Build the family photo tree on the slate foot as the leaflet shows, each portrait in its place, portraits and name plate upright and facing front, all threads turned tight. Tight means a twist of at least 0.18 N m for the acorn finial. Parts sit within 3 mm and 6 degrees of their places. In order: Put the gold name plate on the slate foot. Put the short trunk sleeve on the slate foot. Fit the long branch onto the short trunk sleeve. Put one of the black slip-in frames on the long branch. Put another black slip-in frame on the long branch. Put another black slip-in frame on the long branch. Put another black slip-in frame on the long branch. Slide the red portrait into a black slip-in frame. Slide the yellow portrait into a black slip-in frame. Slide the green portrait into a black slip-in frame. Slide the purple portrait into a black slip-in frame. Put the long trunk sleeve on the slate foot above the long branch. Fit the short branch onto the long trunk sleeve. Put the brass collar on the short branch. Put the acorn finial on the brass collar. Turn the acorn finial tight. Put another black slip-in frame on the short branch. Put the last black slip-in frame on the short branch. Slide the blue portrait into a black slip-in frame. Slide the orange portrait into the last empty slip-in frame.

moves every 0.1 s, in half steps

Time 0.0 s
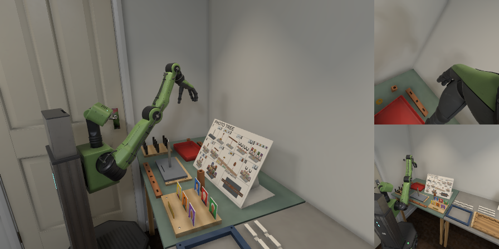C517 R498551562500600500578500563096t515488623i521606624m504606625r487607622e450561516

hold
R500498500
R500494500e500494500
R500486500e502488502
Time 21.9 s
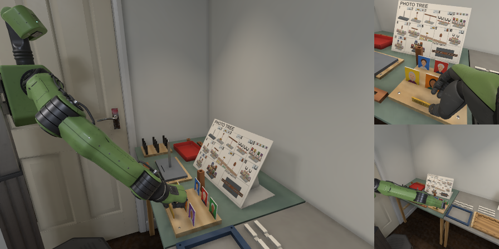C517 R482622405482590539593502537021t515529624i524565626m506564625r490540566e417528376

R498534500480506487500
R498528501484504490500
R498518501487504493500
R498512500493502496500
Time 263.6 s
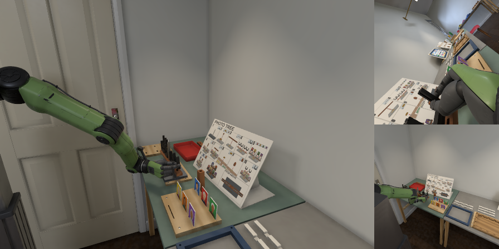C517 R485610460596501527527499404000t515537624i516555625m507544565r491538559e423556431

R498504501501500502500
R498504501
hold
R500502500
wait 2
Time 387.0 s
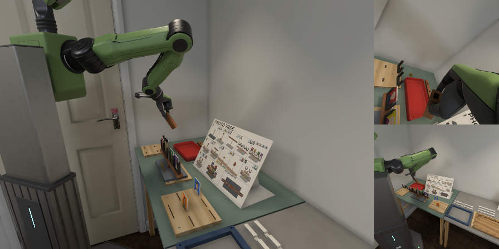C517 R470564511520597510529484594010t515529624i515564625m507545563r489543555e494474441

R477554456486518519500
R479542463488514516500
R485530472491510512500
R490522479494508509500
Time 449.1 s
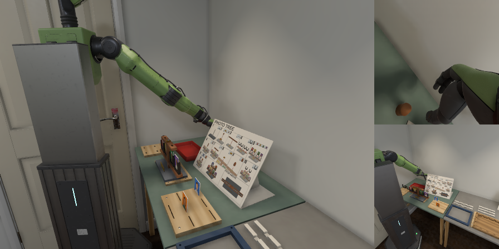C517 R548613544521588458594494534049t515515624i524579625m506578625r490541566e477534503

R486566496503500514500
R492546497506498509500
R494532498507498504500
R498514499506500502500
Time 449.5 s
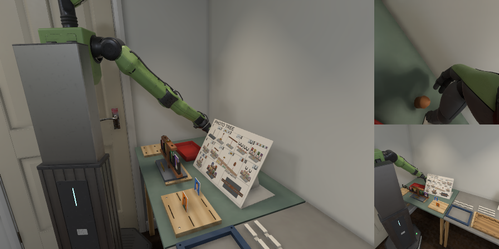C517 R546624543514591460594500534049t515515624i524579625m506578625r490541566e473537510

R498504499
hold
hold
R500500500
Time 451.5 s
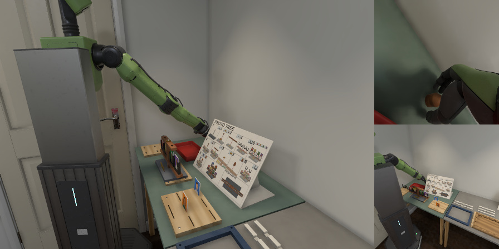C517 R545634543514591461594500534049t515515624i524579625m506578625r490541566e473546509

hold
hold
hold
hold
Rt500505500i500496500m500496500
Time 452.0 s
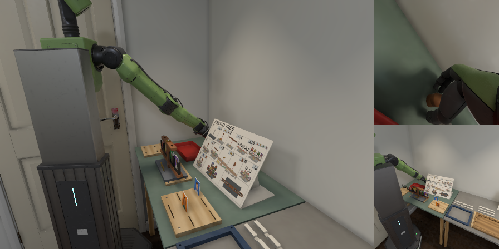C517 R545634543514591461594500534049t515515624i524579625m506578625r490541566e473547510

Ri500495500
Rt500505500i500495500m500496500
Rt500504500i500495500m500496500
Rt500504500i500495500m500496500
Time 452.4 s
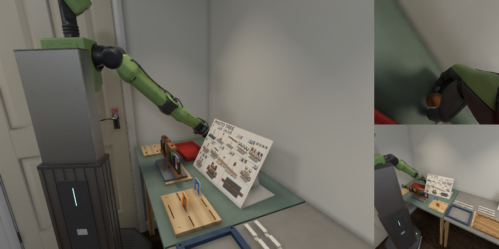C517 R545634543514591461594500534038t515520624i524573625m506573625r490541566e473547510

Rt500504500i500496500m500496500
Rt500504500i500496500m500496500
Rt500504500i500496500m500496500
Rt500505500i500496500m501496500
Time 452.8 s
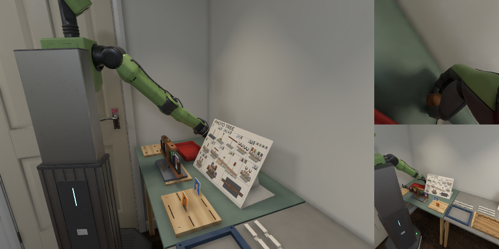C517 R545634543514591461594500534027t515525625i524568625m506568625r490541566e473547510

Rt500505500i500495500m501496500
Rt500502500i500495500m500496500
Rt500503499i500499500m500499500
Rt501511497i499497499m499496498r500500498
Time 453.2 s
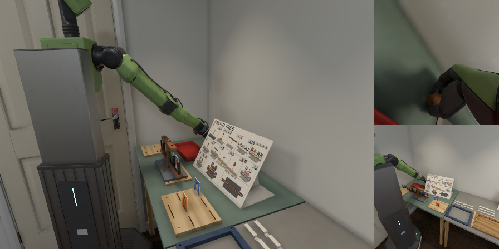C517 R545634543514591461594500534023t515526625i524564626m506566626r490541566e473547510

Rt502519495i499494498m500494497r500500497
Rt502519494i499492497m500492496r500500497
Ri499490497m500491497r500500497
Rm499490497r500500497
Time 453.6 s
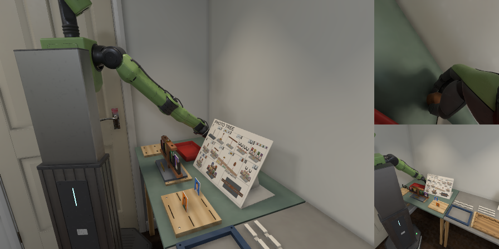C517 R545634543514591461594500534021t516530624i524565625m507566625r490541563e473547510

Rt501518495r500500497
Rr500500497
Rr500497499
Rr500497499
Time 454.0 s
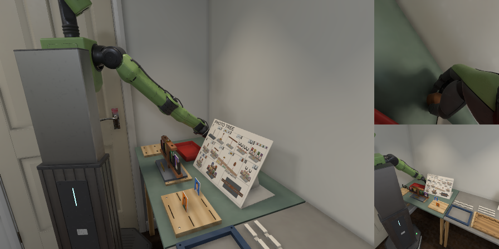C517 R545634543514591461594500534020t516529624i524564625m506565625r490540559e473547510

hold
hold
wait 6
R501482503497500498500
R498462511494496494500
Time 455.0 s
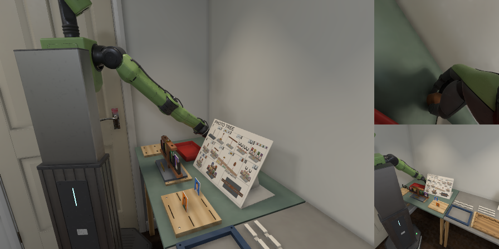C517 R545633543514591460594500534020t516529624i524564625m506565625r490538559e474546509

R491450537498484492500
R482448562507474493500
R473452575510468495500
R464458574512466496500
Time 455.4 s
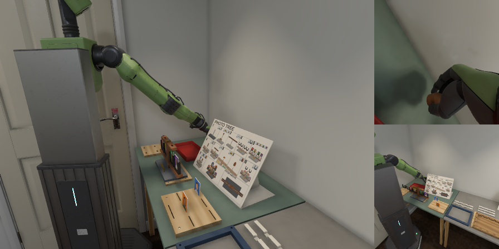C517 R542622555526591467587494549020t515529624i524564625m506565625r490538559e477544501

R455462571514466497500
R448464566516466498500
R443464563514464500500
R433464559513464501500
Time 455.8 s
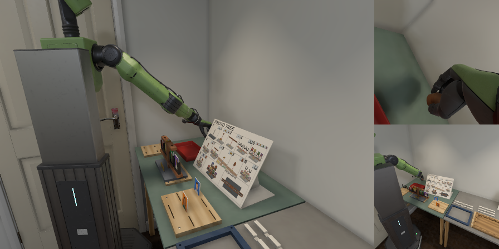C517 R532614570533593484571486569020t515529624i524564625m506565625r490538559e479542495

R425464554513466501500
R421464549515466503500
R427470539512470503500
R437476528509476504500
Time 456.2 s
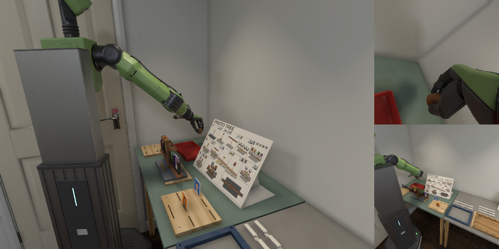C517 R517606581534594501553480582020t515529624i524564625m506565625r490538559e481540490

R452482519506482502500
R466488512503488502500
R482496505502494501500
hold
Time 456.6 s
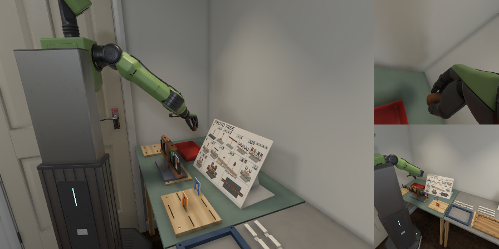C517 R509603584533594507545478586020t515529624i524564625m506565625r490538559e482539489

hold
R498500499
hold
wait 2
B498500501
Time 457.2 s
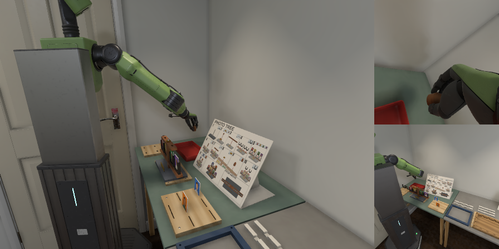C517 R509603584532594507545478586020t515529624i524564625m506565625r490538559e481539489

B490500504
B480500508
B469500512
B459499516
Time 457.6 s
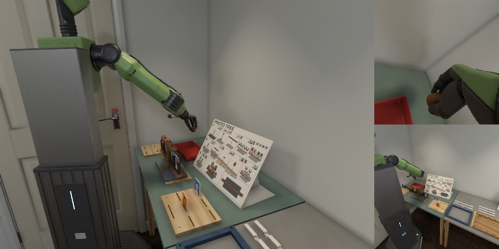C517 R507604579532594507543478587020t515529624i524564625m506565625r490538559e481539483

B450499519
B443499521
R500498500 B438499523
B434498526
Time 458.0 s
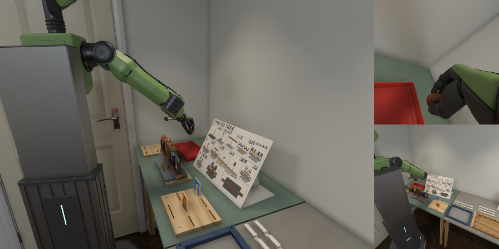C517 R501603564532594510538478590020t515529624i524564625m506565625r490538559e482539466

B432498527
B431498525
B433499524
B437499523
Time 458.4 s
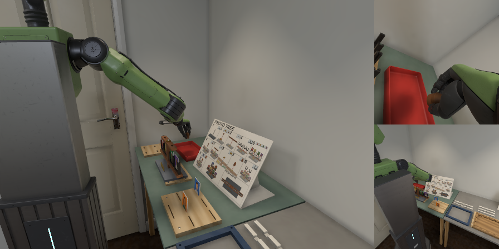C517 R496603544531594512531478592020t515529624i524564625m506565625r490538559e484539446

B442499523
B449499521
B457499517
B466499512
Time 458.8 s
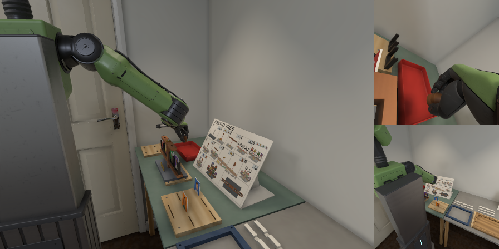C517 R492603529530594514525478594020t515529624i524564625m506565625r490538559e486539431

B476500508
B488500503
hold
hold
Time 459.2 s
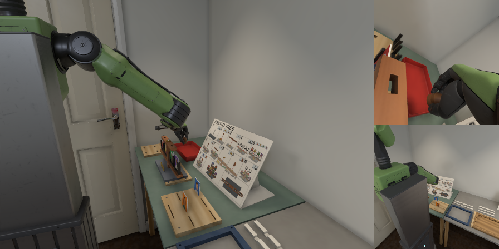C517 R492603524530594515524478595020t515529624i524564625m506565625r490538559e488539426

R498500504 B500500500
R500490500e500490500
R500472497e500474500
R500456497e501458499
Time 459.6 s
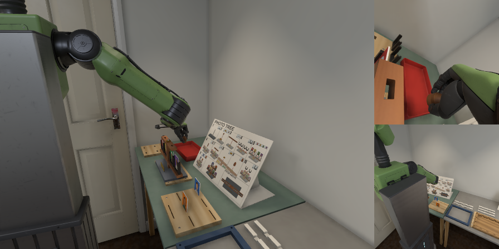C517 R492600525530594515524478595020t515529624i524564625m506565625r490538559e488536426

R499448501e504450499
R499448501e503448500
R500452500e503454500
R501462499e496460501
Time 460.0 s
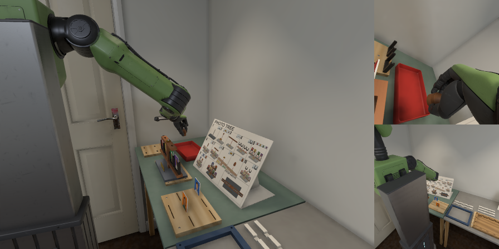C517 R492590525530594515524478595020t515529624i524564625m506565625r490538559e488526426

R500478500e494478500
hold
hold
R500500500
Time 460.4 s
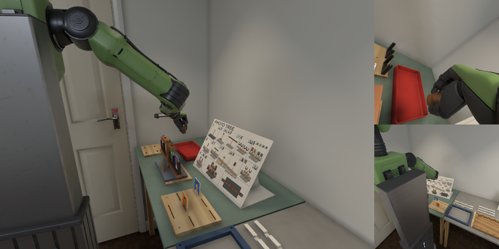C517 R492587525530594515524478595020t515529624i524564625m506565625r490538559e487523426

hold
hold
R499496496500496497500
R496494490497488494500
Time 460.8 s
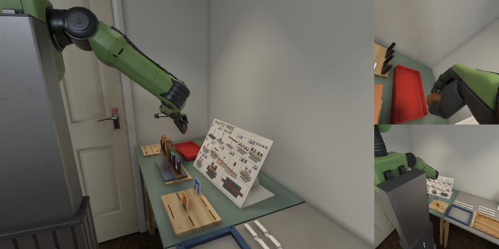C517 R492587524530594515523478595020t515529624i524564625m506565625r490538559e488522425

R493492481497480491500
R489490474495474489500
R484488471493470487500
R478490468492468489500
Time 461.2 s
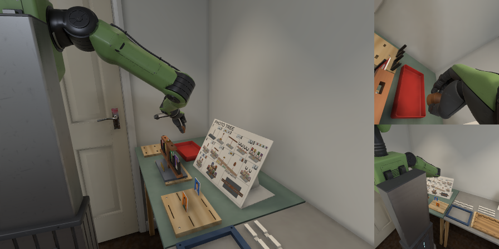C517 R491585521534592517506480598020t515529624i524564625m506565625r490538559e493515423

R474494467492468491500
R470496465490468493500
R467498462490468493500
R464498462489468494500
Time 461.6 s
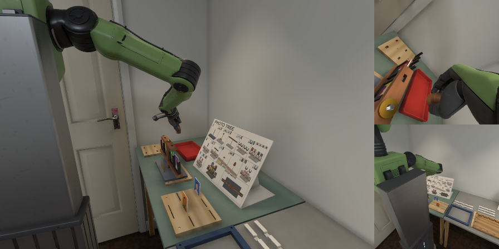C517 R484584513536591520479487597020t515529624i524564625m506565625r490538559e498506421

R461500460489468494500
R459502457487468495500
R461502460487472498500
R468502464489476500500
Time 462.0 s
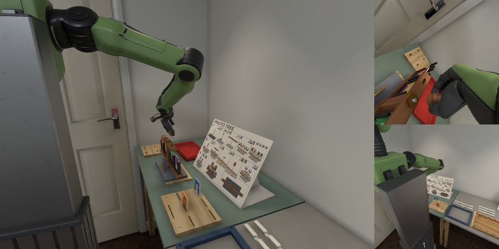C517 R476584506535591521459495591020t515529624i524564625m506565625r490538559e502497422

R475502471492482500500
R479502478494486500500
R488500487497492500500
hold
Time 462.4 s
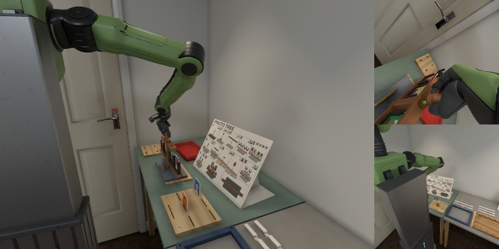C517 R471584500533592520447500585020t515529624i524564625m506565625r490538559e503494423

R500500500499500501500
hold
R500500500
hold
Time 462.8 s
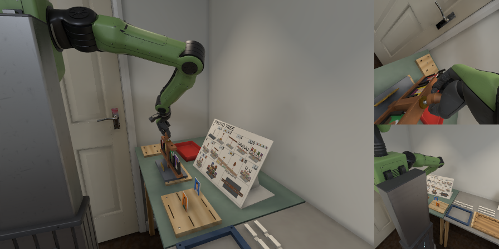C517 R471584500532592520447500585020t515529624i524564625m506565625r490538559e503493424

hold
R500502497501506499500
R500506494501512499500
R500506494501514499500
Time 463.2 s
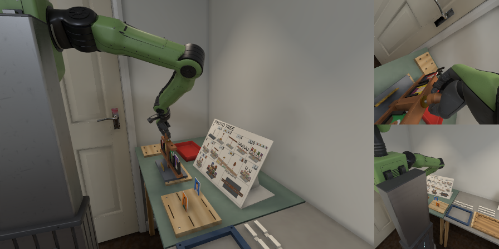C517 R471585499534592519452500588020t515529624i524564625m506565625r490538559e502496422

R500504497501512499500
hold
hold
hold
hold
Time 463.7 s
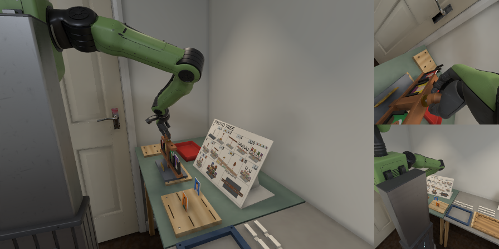C517 R471586499535592518456499590020t515529624i524564625m506565625r490538559e501499419

hold
R499500499500504500500
R497502497500506500500
R497504500
R499504501501502501500
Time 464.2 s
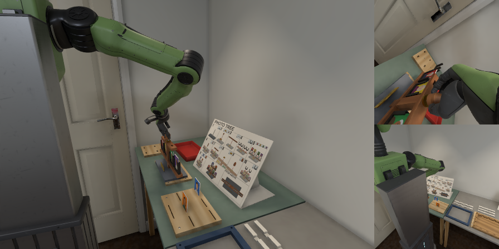C517 R471586499536592517458499591020t515529624i524564625m506565625r490538559e501501418

R500506503
R501506504501498499500
R501506501501496499500
R500506500
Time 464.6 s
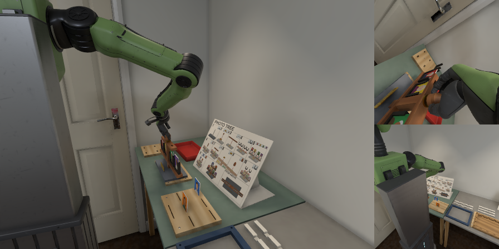C517 R471587499535592519457498590020t515529624i524564625m506565625r490538559e500503417

hold
hold
hold
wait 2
R499502501500510500500
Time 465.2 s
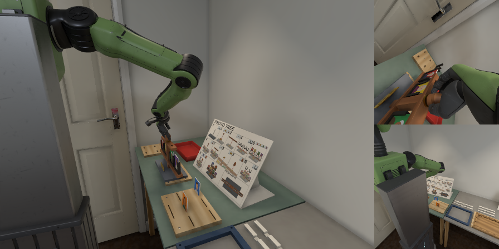C517 R471588499535592519457498590020t515529624i524564625m506565625r490538559e500504416

R499502501500524500500
R500500503500540500500
R498500504499548501500
R498502504498544504500
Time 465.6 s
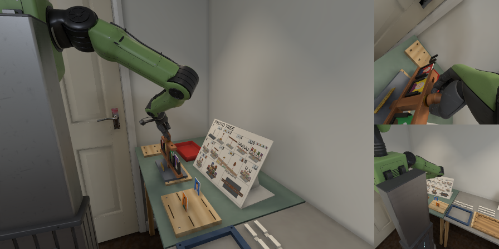C517 R471588499539592509481498598020t514529624i524563625m506566625r490538559e494514413

R500500503500536506500
R500500503498528504500
R500500503500520503500
hold
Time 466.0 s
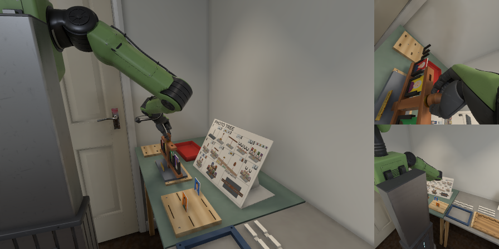C517 R471588499536593501503498600020t513530624i524563625m506566625r490538559e489521413

hold
R500500500500500500500t502514496i499494498m500492497
Rt501505499i500498499m500497499
Rt500499500i500501500m500501500
Rt500498500i500502500m500502500
Rt500497500i500503500m500503500
Rt500496500i500504500m500504500
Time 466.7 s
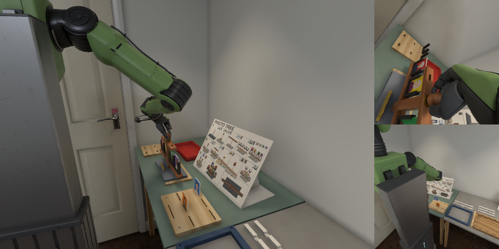C517 R471588499536593501504498600025t513527624i525566625m506569626r490538559e489521413

Rt501494500i500506500m500505500r500501503
Ri499505500m500503500r500501504
Rm501501500r500501505
Rt501499500r500501504
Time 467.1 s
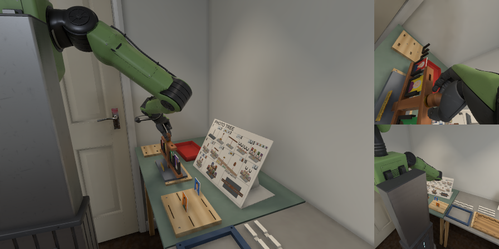C517 R471588499536593501504498600036t514521624i524572625m506573626r490539563e489521413

R500500500499498499500t501500500r500501503
R500500500499482493500r500501502
R499500499497460486500
R502500496500434486500
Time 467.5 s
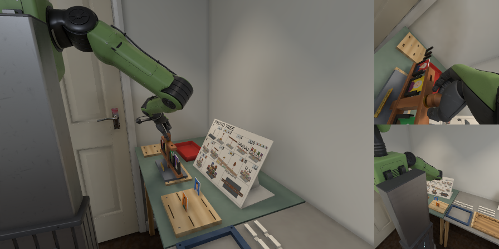C517 R471588499541591505489499599036t515521624i524572625m507573626r490540566e491519413

R503500494502416493500
R503500492499406501500
R502500493494406506500
R502500496497418503500
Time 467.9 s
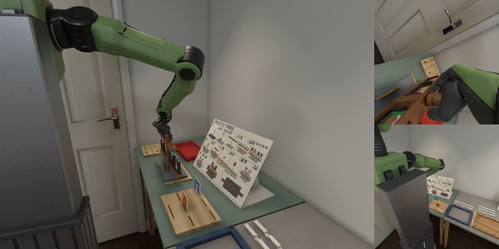C517 R472588499531590529431500573036t515521624i524572625m507573626r490540566e503495421

R502500496504434496500
R502500496509454495500
R502500496510468496500
R502500496506484497500
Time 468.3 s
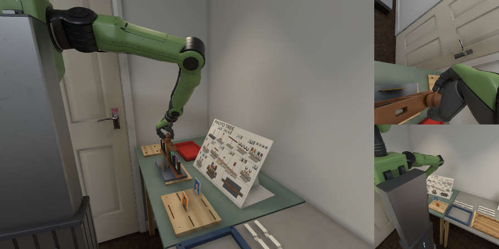C517 R471588499520588544409500542036t515521624i524572625m507573626r490540566e504490425

R501500499
hold
hold
R499498499500500500500
